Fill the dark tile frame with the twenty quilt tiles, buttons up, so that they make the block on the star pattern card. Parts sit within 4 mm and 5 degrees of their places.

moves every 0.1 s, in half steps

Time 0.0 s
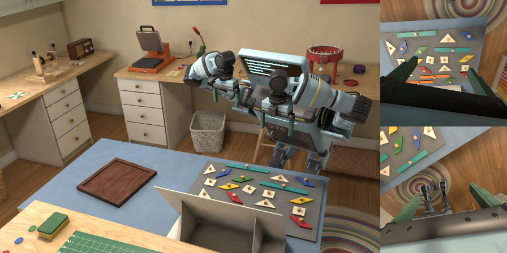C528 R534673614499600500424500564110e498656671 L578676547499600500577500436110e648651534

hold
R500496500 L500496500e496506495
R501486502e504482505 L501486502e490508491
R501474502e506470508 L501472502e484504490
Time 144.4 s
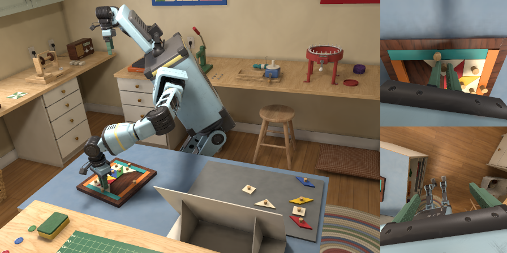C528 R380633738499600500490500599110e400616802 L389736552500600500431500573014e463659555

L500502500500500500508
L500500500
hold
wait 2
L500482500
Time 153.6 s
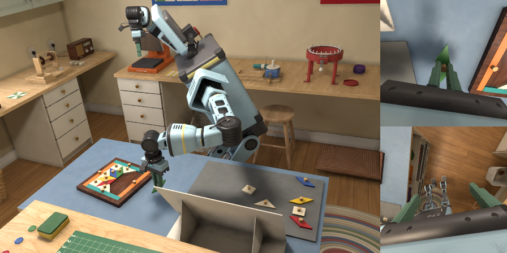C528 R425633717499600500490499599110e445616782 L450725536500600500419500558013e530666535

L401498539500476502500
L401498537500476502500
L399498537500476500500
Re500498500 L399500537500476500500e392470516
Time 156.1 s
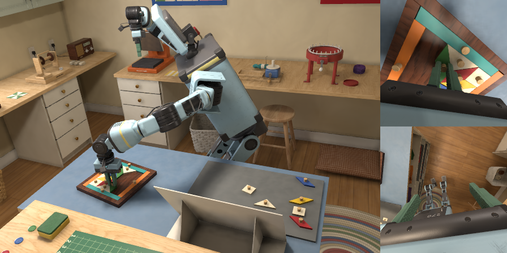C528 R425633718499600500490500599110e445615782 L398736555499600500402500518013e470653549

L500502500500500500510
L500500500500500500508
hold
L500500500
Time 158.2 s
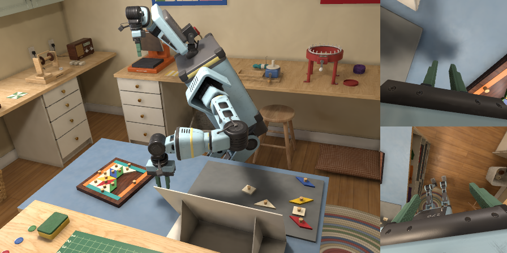C528 R425633717499600500490500599110e445615782 L459728532499600500401499517026e536672537

L599500463e589544536
L601500461
L599500463
L599500463500498498500
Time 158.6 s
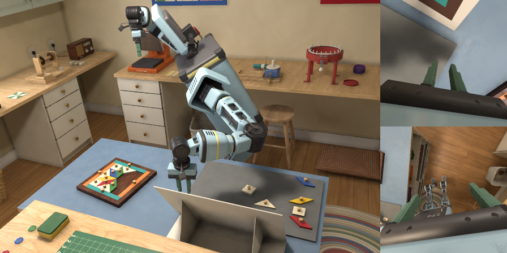C528 R425633717499600500490500599110e445615782 L484728523499600500401499516026e555681546

L597500463
L599502463
L599502463
L599500463
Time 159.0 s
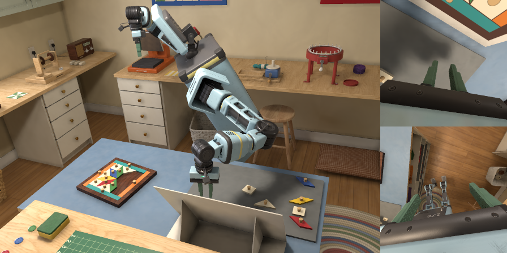C528 R425633717499600500490500599110e445615782 L506728515499600500401499516026e568685556

L599500463
L597500463
L597500463
L597500463
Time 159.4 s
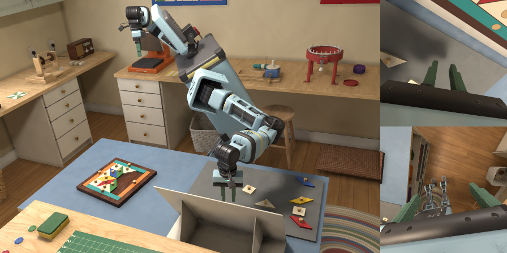C528 R425633717499600500490500599110e445615782 L528729507499600500401499516026e577684564

L599500465
L599502465
L599502463500498500500
L597500463
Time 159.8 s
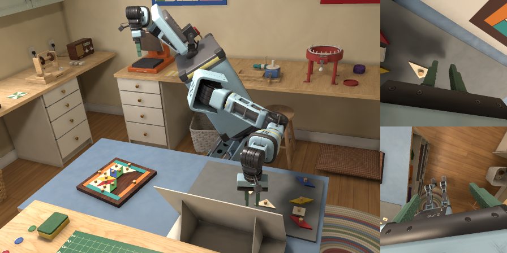C528 R425633718499600500490500599110e445615782 L550729499499600500401499515026e582681568

L601500463
L599500463
L599500463
L595500462
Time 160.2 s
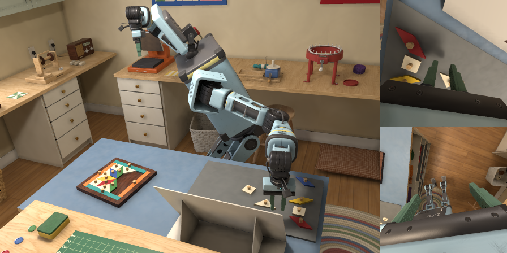C528 R425633718499600500490500599110e445615782 L572729491499600500401499515026e582677567

L591502464
L580506469
L561510475
L536516484
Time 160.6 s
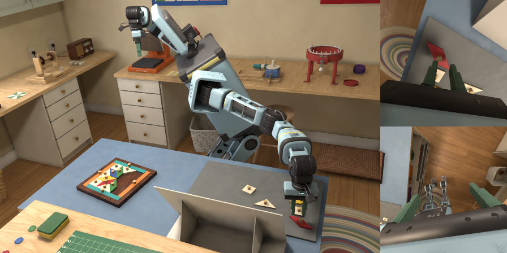C528 R425633717499600500490500599110e445615782 L588731485499600500401498515026e578674562

L515520492
L504514496
hold
hold
hold
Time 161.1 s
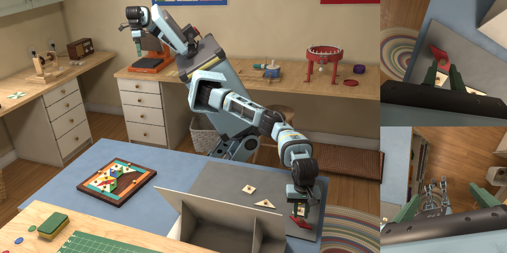C528 R425633718499600500490500599110e445615782 L589733484499600500401499515026e577674560

L502510498
L504520498
L502524498e492516497
L500522498e492516497
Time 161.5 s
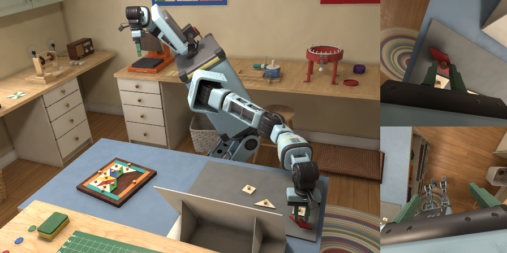C528 R425633717499600500490500599110e445615782 L589737484499600500401499515026e576676560

L500514498e494510501
L502508500
hold
hold
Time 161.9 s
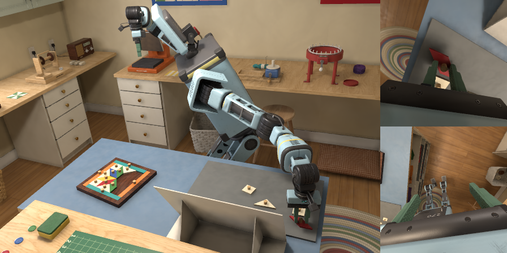C528 R425633717499600500490500599110e445615782 L589739484499600500401499515026e575678559

L500500500500498500474
hold
hold
hold
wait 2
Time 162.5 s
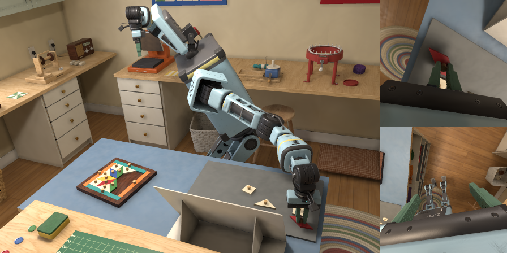C528 R425633717499600500490500599110e445615782 L589739484499600500401499514013e575678559

L498480500500502500500
L496460502500504500500
L481446512500510500500
L457446521500518500500
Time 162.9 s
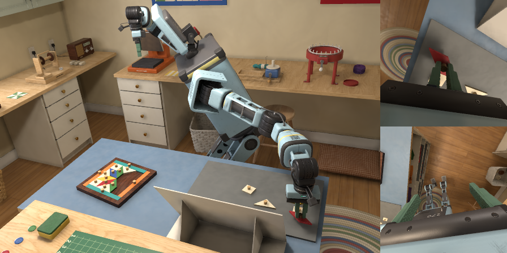C528 R425633717499600500490499599110e445615782 L588731485499600500402499518013e578675561

L432464535500524500500
L413488545500526500500e528516537
L406500550502526500500
L402500551502526502500
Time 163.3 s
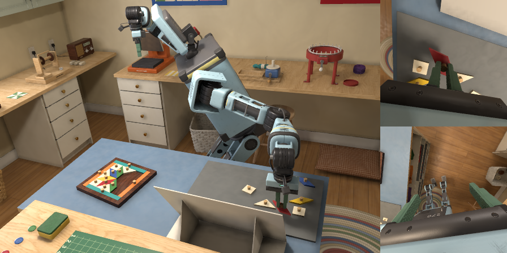C528 R425633718499600500490499599110e445616782 L570727493500600499407501536013e584676569

L400500551502528502500
L400500549502528502500
L404500548502526500500e496514500
L402500549502526500500
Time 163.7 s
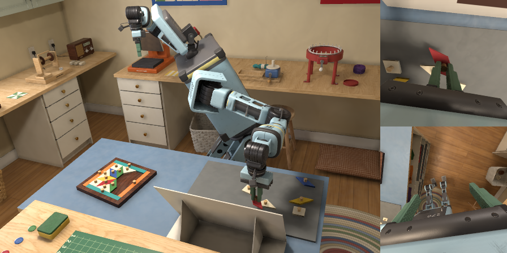C528 R425633718499600500490499599110e445615782 L549726504500600499416500555013e585678572

L402502547502526502500
L402500549502526502500
L402500549502526500500
L402498549500528500500
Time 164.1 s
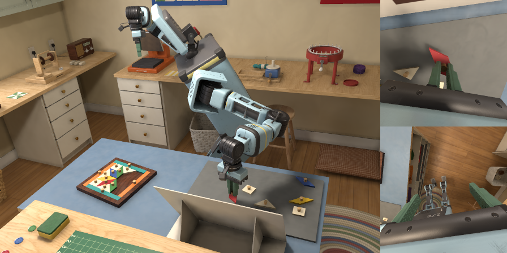C528 R425633718499600500490499599110e445615782 L527726515500600500429500570013e582679568

L404500548500528502500
L404500548502526502500
L404498548502526500500
L404498548500526500500
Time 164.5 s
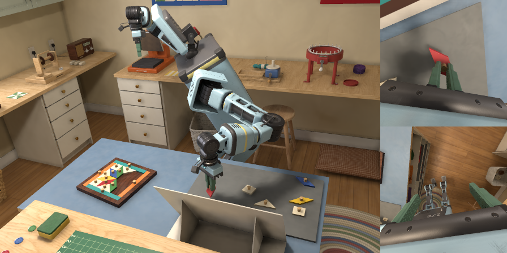C528 R425633717499600500490499599110e445615782 L506726526500600500445500584013e575679560

L404500550500526500500
L404500550502526500500
L404498548502526502500
L404498548500526502500
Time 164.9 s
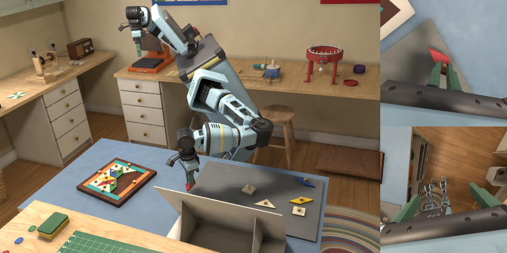C528 R425633718499600500490499599110e445615782 L487725535500600500461500592013e561677548

L404498550500528500500
L404498548502526500500
L404500548502526502500
L406500548500526502500
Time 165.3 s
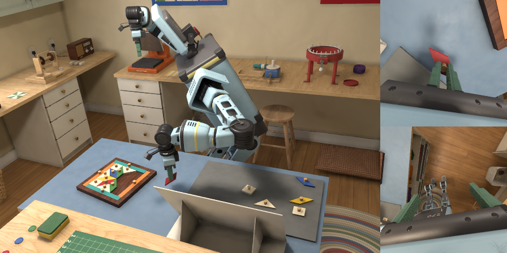C528 R425633717499600500490499599110e445615782 L463725547500600500483500598013e540670537

L404498550500526500500
L402498549502526500500
L404498548502526502500
L406498548500528502500
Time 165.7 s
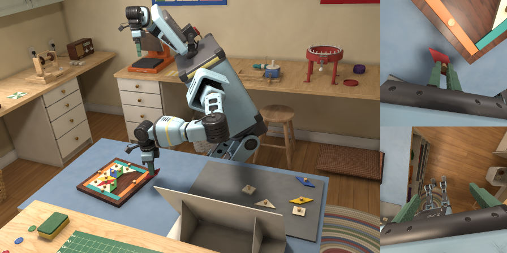C528 R425633717499600500490499599110e445615782 L442725558500600500503500600013e514658534

L404498548500528502500e386462515
L404498548502526500500e391470524
L406500548502526500500e394474532
L411502544500524502500e405480536
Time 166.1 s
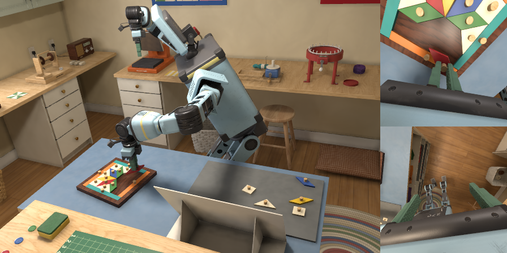C528 R425633717499600500490499599110e445615782 L421724569500600501523499597013e489651539

L432520535500518502500e426496530
L455536523500512502500e451510525
L479538510500508502500
L494532501
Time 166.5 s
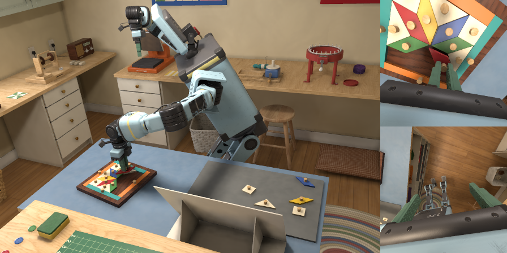C528 R425633717499600500490499599110e445615782 L410730574500600500534500594013e477651545

L500518498
hold
hold
L504502500500498500500
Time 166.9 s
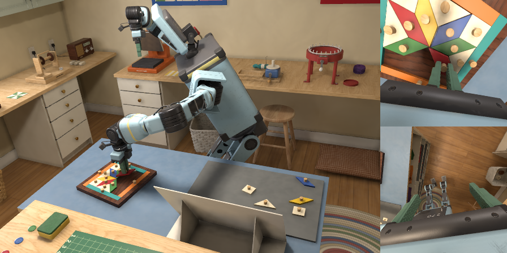C528 R425633718499600500490500599110e445615782 L410733574499600500534500594013e476652545

L506506499
L504506498
L502504500
L500508500
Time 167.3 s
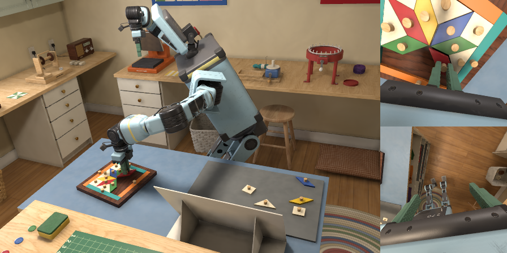C528 R425633717499600500490500599110e445615782 L410734574499600500533500594013e477652545

L500512500
L500512502
L498508504
Le491492505
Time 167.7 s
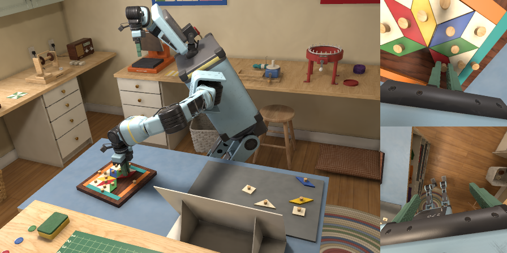C528 R425633717499600500490500599110e445615782 L410736574500600500533500594013e476653545

L500500502500500500510
L500500500500500500508
hold
hold
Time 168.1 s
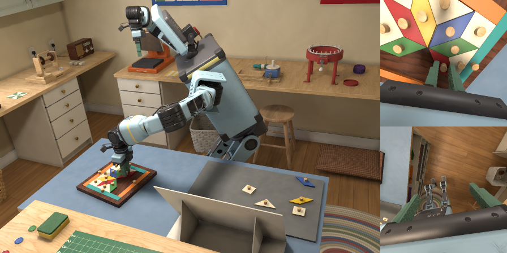C528 R425633718499600500490500599110e445616782 L410736574499600500533500594021e475652546

hold
hold
L502480500
L506462499
L529458489500498500500
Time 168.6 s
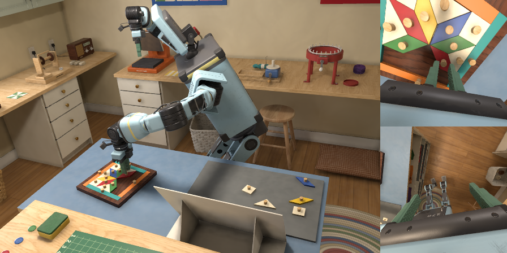C528 R425633718499600500490500599110e445616782 L411731574499600500533500594021e477650545

L557466478500496500505
L580480471500494500500
L594496466
L601502465500496498500
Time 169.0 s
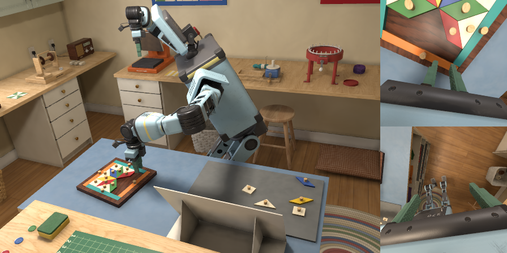C528 R425633717499600500490500599110e445616782 L430728567499600500530500596026e495651537

L599500465500496498500
L599500465500494500500
L601502465
L601502465500496498500e622562508
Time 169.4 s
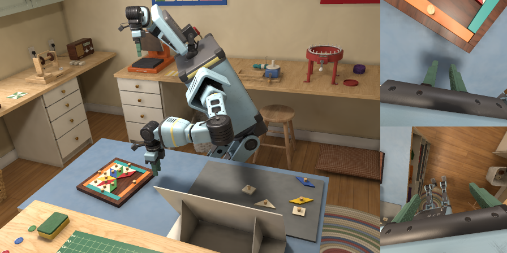C528 R425633717499600500490500599110e445616782 L452728560499600501526500596026e521663534

L598500467500496498500
L600500467500494498500
L600502467
L602502467498496498500
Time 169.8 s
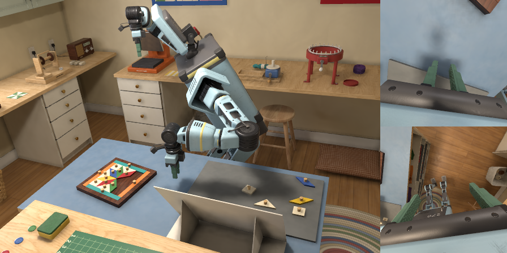C528 R425633717499600500490500599110e445615782 L474728553499600501523499597026e548676541

L600500471498494498500e602530560
L602500471
L602502473500496498500
L602502473500494500500
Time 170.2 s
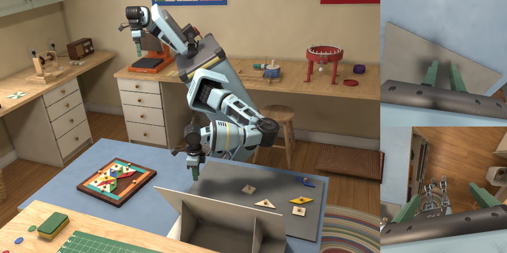C528 R425633717499600500490500599110e445615782 L496728547499600501519499598026e570682556

L602500473500494500500
L601500475
L601500477498496498500
L603502477498494498500
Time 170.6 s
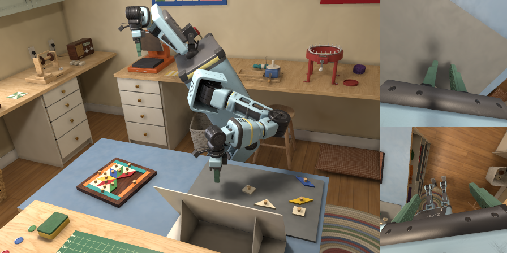C528 R425633717499600500490500599110e445615782 L519729541499600500515500599026e586683575

L603502479500494500500
L601500479500496500500
L595502480500496498500
L582506483500496498500
